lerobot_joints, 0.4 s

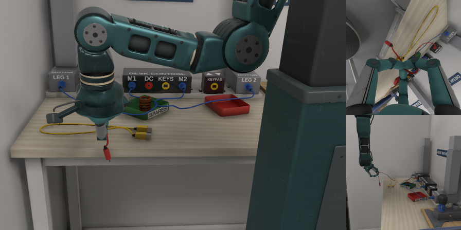R joints -91 12 92 -5 -104 97, 186 351 876, 70 -9 -71, 70 -9 71, 0, tips 0 -6 138, 6 4 138, -8 5 137. Torso joints 754. Base. Camera -548 377 1189, 90 -22 -38, -22 -97 4
{"j1.pos": -91.0, "j2.pos": 11.7, "j3.pos": 92.0, "j4.pos": -5.1, "j5.pos": -104.4, "j6.pos": 97.3, "grip.pos": 0, "thumb_x.pos": 0.0, "thumb_y.pos": -6.1, "thumb_z.pos": 137.6, "index_x.pos": 6.4, "index_y.pos": 3.7, "index_z.pos": 137.6, "middle_x.pos": -7.8, "middle_y.pos": 4.5, "middle_z.pos": 136.9, "t1.pos": 753.5, "forward.pos": 0.0, "left.pos": 0.0, "turn_left.pos": 0.0}

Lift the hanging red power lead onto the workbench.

{"j1.pos": -91.0, "j2.pos": 11.6, "j3.pos": 90.9, "j4.pos": -5.1, "j5.pos": -103.2, "j6.pos": 97.5, "grip.pos": 0, "thumb_x.pos": 0.0, "thumb_y.pos": 1.9, "thumb_z.pos": 131.0, "index_x.pos": -5.5, "index_y.pos": -2.7, "index_z.pos": 128.2, "middle_x.pos": 3.0, "middle_y.pos": -1.8, "middle_z.pos": 129.2, "t1.pos": 798.1, "forward.pos": 0.0, "left.pos": 0.0, "turn_left.pos": 0.0}
